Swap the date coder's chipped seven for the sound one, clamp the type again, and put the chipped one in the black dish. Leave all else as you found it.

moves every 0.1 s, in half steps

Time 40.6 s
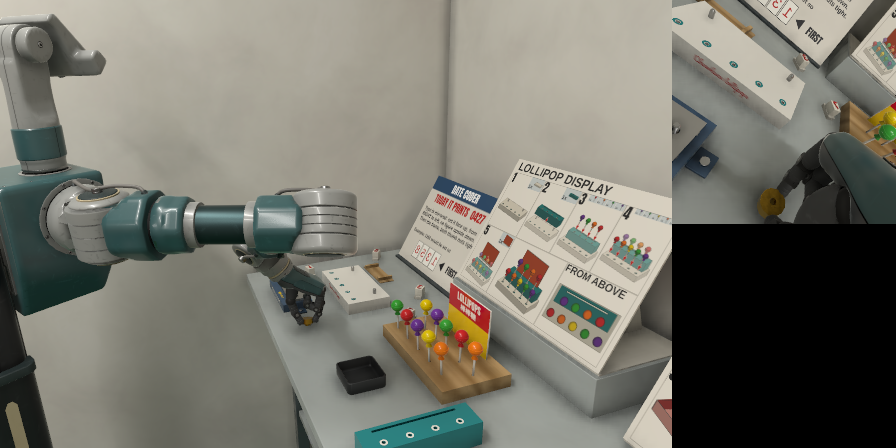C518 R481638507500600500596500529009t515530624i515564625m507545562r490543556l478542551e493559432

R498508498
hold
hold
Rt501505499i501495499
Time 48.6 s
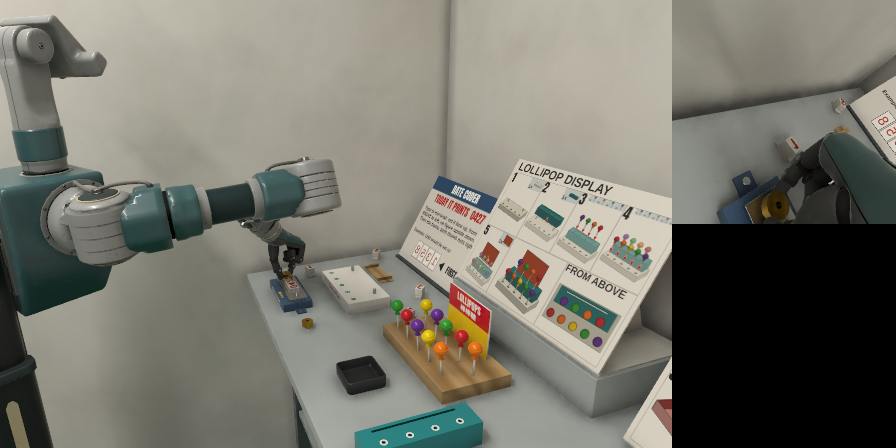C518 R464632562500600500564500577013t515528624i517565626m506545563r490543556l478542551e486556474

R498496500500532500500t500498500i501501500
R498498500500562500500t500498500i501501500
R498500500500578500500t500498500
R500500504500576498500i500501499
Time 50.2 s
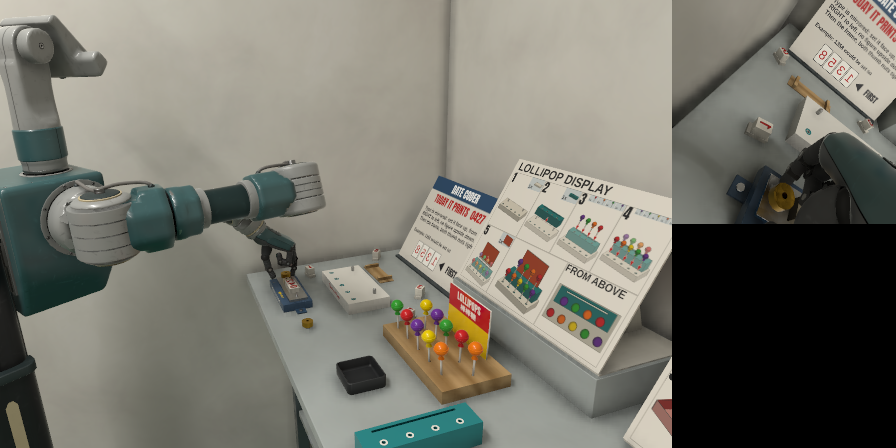C518 R460633562500600500596500528020t515525624i515576626m506544570r490540562l478540555e479559488

R511500533i501491499
R550498524500500500500i500490499
R548496496i499498500m500500501r500500501l501500501
R518498471i499501500m500500502r500500502l501499502
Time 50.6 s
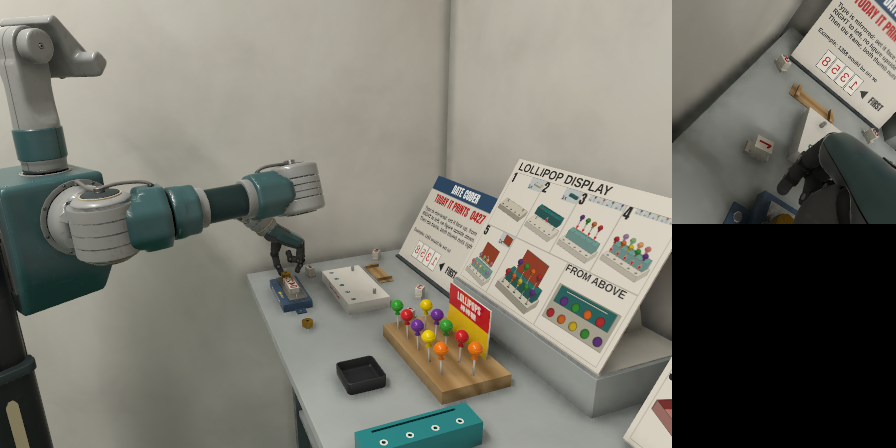C518 R466632566500600500596500528017t518523625i516567625m506544571r490541563l478540557e479559488

R507500462
R509500461t493502499i500501500m500500502
R487500465t491506498i500501500
R458500477t493508498
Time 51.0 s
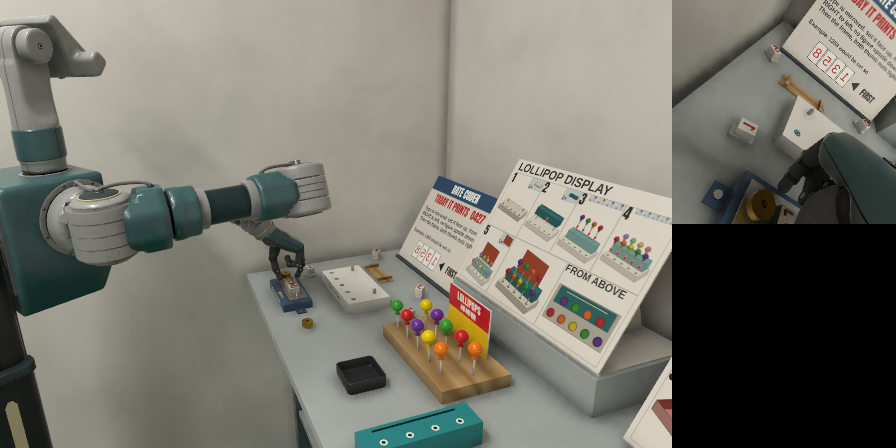C518 R465632558500600501596500528018t513524624i515569625m506544573r490541565l479539558e482559483

R456500502t499503500r500499501l500500501
R474500524t502500501m500500501
R477500534r500500501
R477500536i501495499
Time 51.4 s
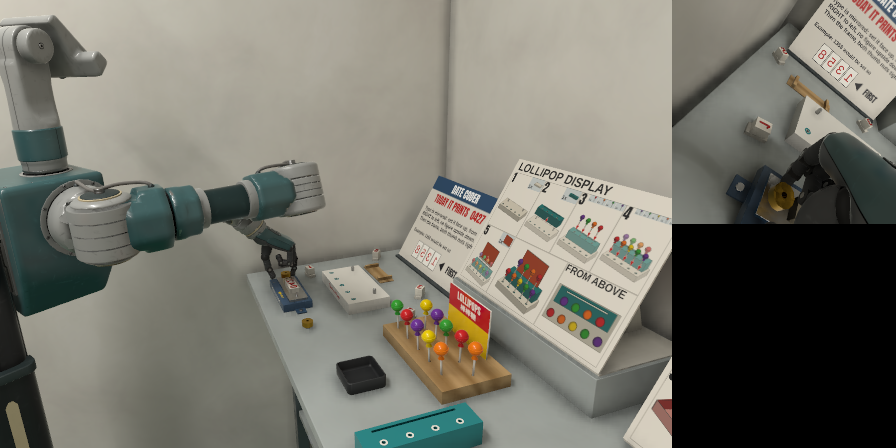C518 R460632562500600500596500528021t514525625i514577626m506544574r490540566l479539559e479559488

R511500533i502491499
R550498524i501490499
R546496498i500497500
R516498471i499501500
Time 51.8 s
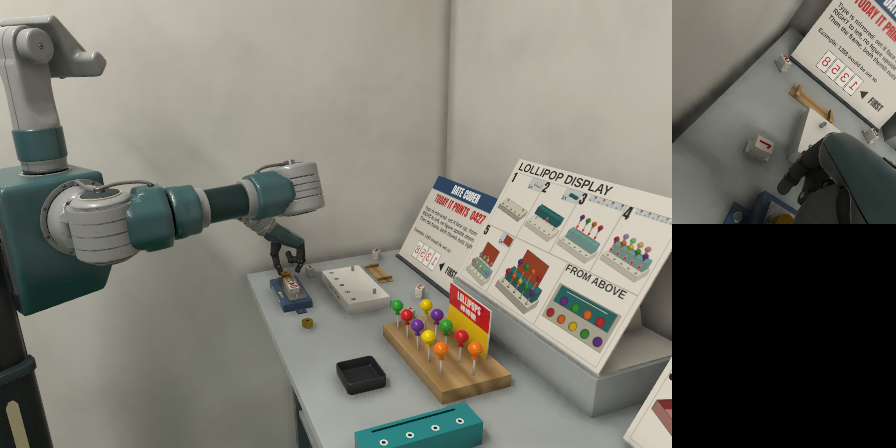C518 R466632566500600500596500529018t517523625i516567625m506544574r490540566l479539559e479559488

R507500460
R509500461t494503499
R487500465t492506498
R456500476t494508498
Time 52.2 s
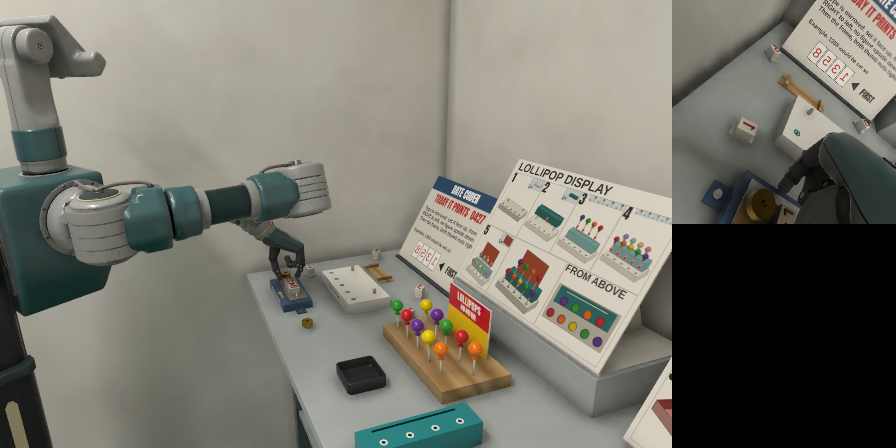C518 R465632557500600501596500528017t514524624i515569625m506544574r490540566l479539559e482559483

R456500502t499503499
R474498526t502500500
R479500534t502499501
R477500536i501495500
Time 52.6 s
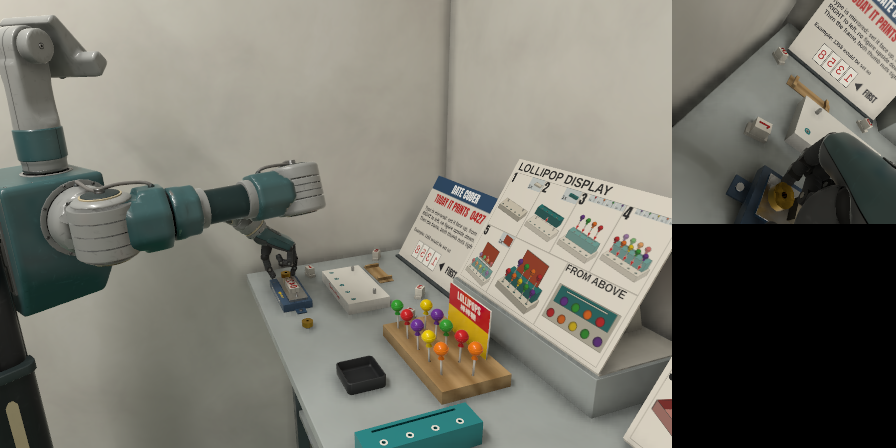C518 R460632562500600500596500528021t514525624i514577626m506544574r490540566l479539559e479559488

R511500533i502492499
R548498526i502490499
R546496496i501497500
R519498469i500501500
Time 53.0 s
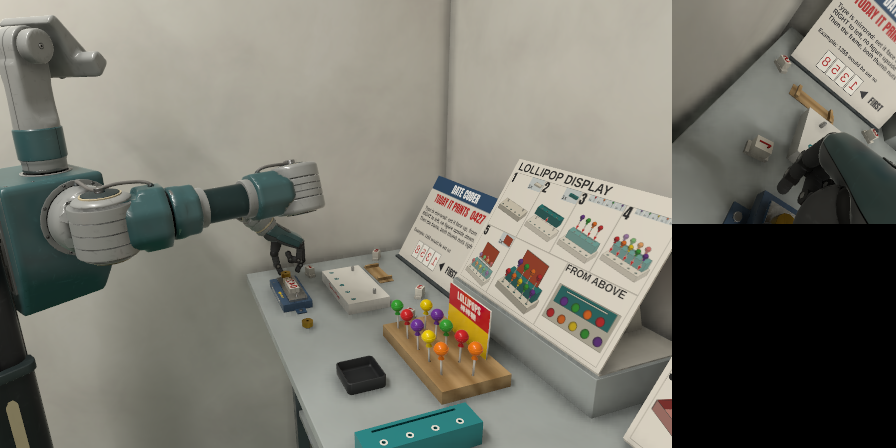C518 R466632565500600500596500529019t519522625i516568625m506544574r490540566l479539559e479559488

R509500461i499502500
R509500463
R485500467t492507498
R456500476t495509498
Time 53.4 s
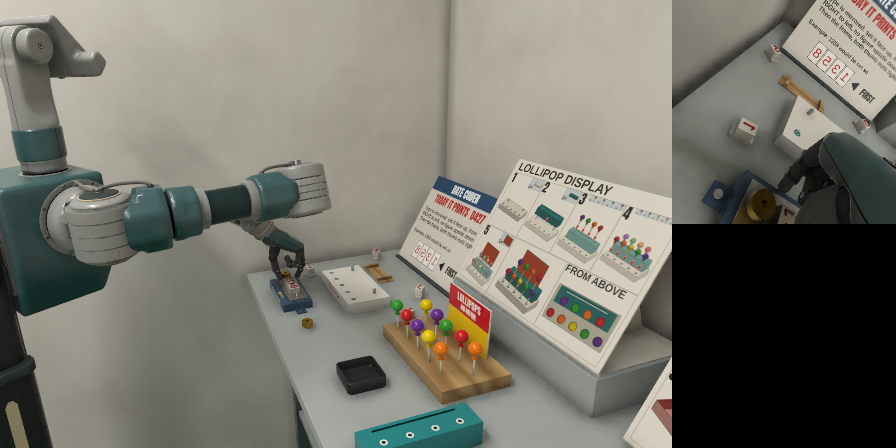C518 R465632558500600500596500528017t514524624i515569625m506544574r490540566l479539559e482559483

R456500500t499503499
R476498524t502499500
R479498534t502498501
R477500536i501495500
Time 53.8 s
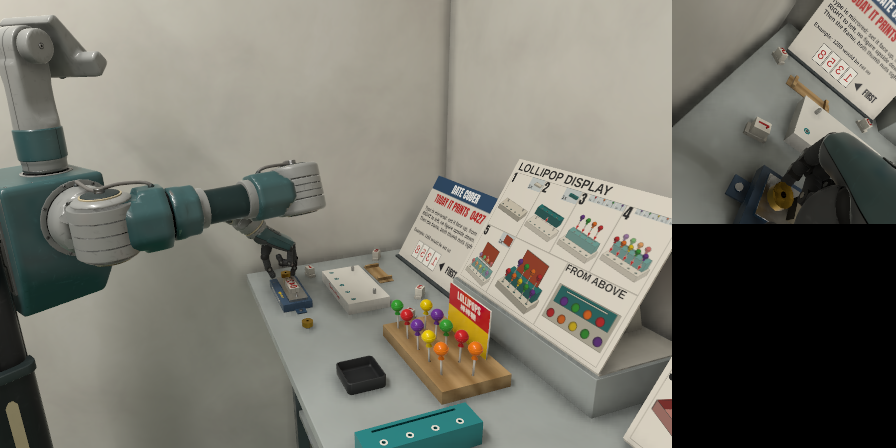C518 R460632562500600500596500528021t515524624i514577626m506544574r490540566l479539559e479559487

R511500535i502492499
R548498526i502490499
R546496496i500497500
R519498469i499500500
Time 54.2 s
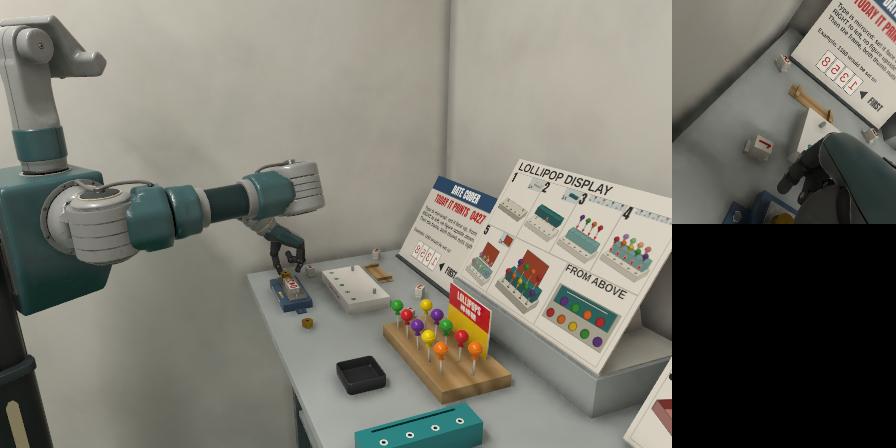C518 R466632565500600500596500529019t519522625i515568625m506544574r490540566l479539559e479559488

R507500460i499501500
R509500463t493504499i500501500
R487500467t492507499
R456500476t494509498
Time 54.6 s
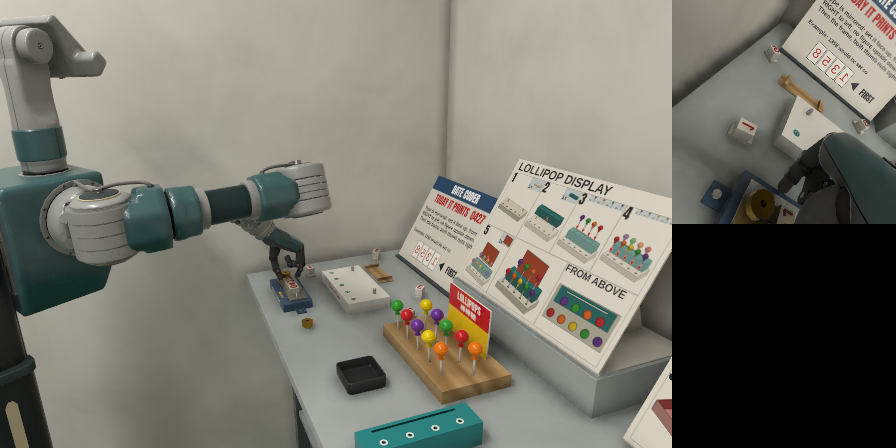C518 R465632557500600500596500528017t514524624i515569625m506544574r490540566l479539559e482559483

R456500502t500502500
R476498526
R479500534t502498501
R473500532t501499500
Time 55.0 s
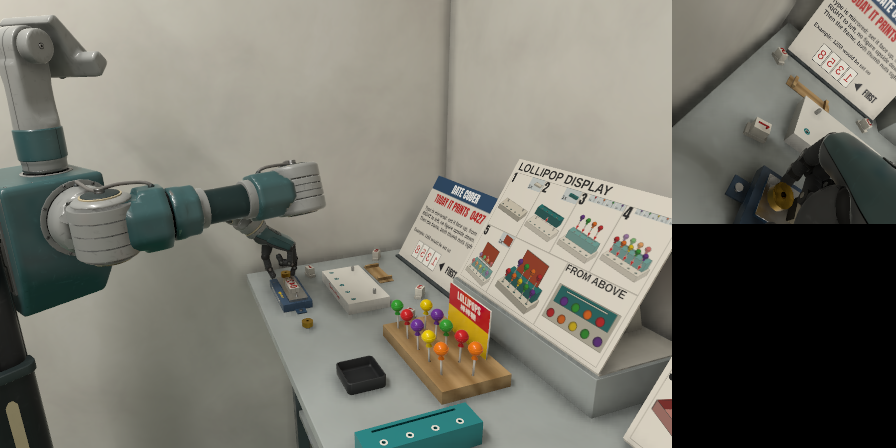C518 R460632562500600500596500528021t514524625i514577626m506544574r490540566l479539559e479559487

R497500512i502492499
R527498488i501489499
R530498482i501490499
Ri500494499
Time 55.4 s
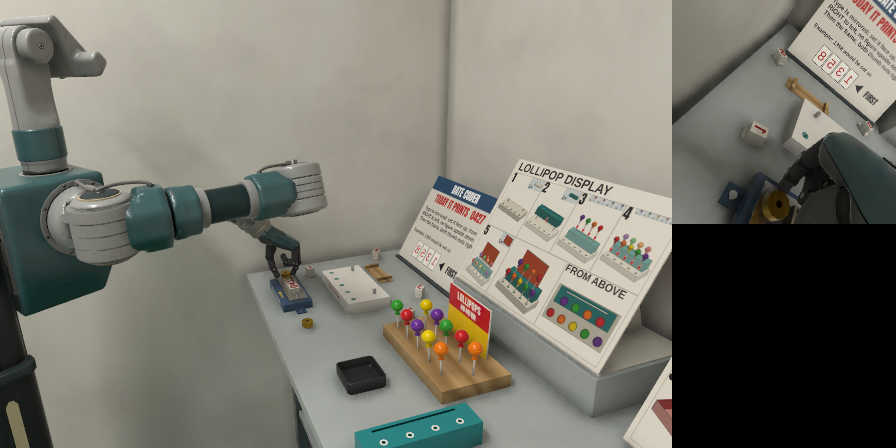C518 R464632561500600500596500529016t515524624i516566625m506544574r490540566l479539559e480559486

Ri499500500
Ri499502500
Ri499502500
Ri500502500
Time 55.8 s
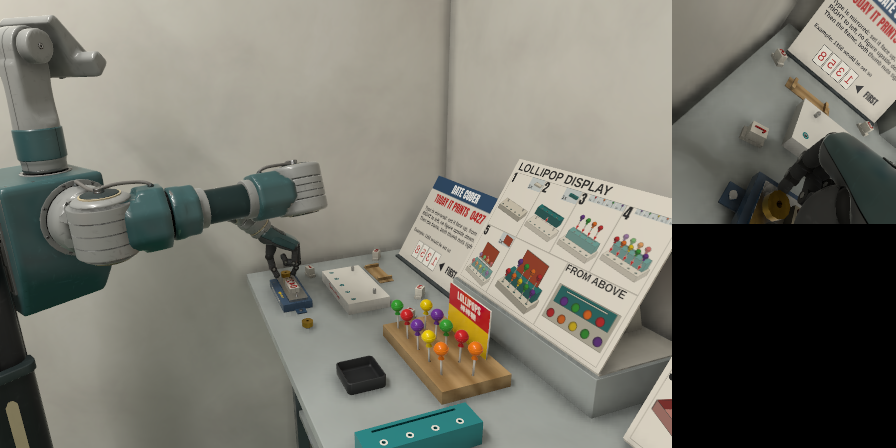C518 R464632561500600500596500529017t515524624i515568625m506544574r490540566l479539559e480559486

R505500512
R517500534
R518500528
R508498495t501503500
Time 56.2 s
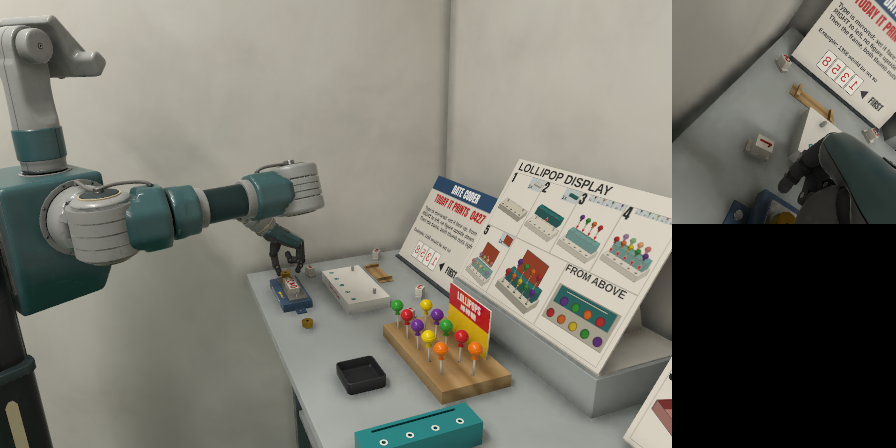C518 R466632566500600500596500529022t515520625i515569625m506544574r490540566l479539559e479560488

R507498468t501505499
R515498461t499506499
R501498462t495507499
R469498467t495510499
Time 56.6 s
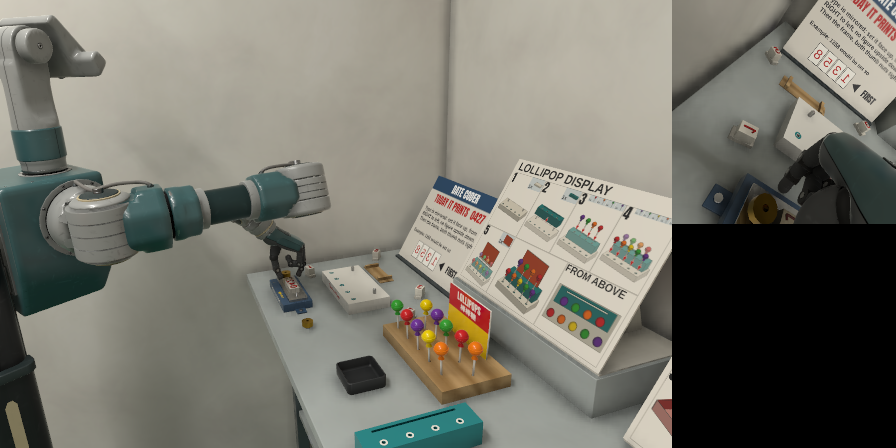C518 R467632559500600500596500529021t516521625i515569625m506544574r490540566l479539559e482559483

R455500488
R467500515t499500500
R479500530t500498500
R475498536
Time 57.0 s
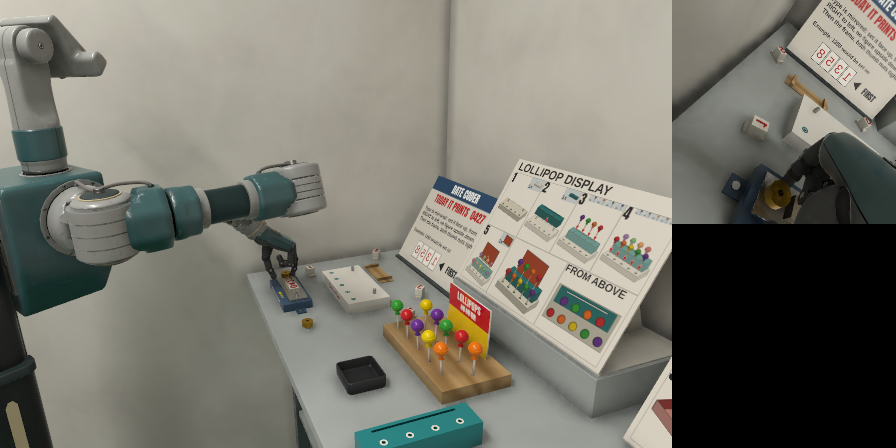C518 R461632560500600500596500528019t514526624i514575626m506544574r490540566l479539559e480559487

R491500535t501498500i502493499
R534500531i502490499
R553498512
R532496482i499500500
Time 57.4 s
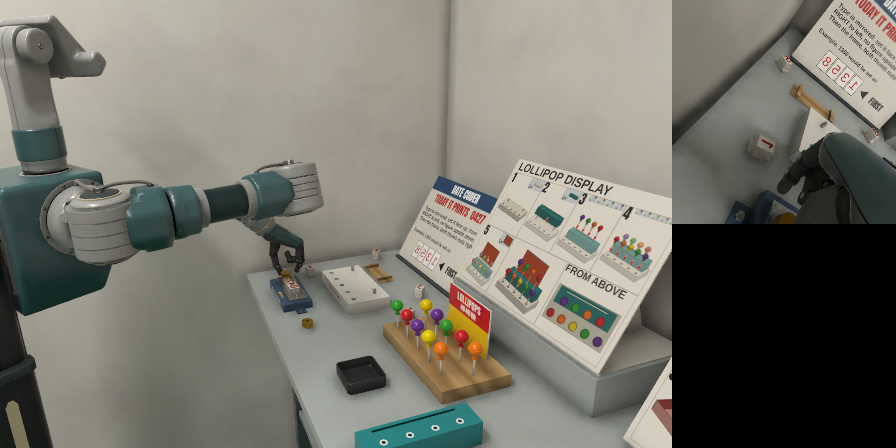C518 R466632566500600500596500529019t517522625i516567625m506544574r490540566l479539559e479560488

R509498465
R511500461t496503500
R501500464t493505499i500501500
R468500469t493509499
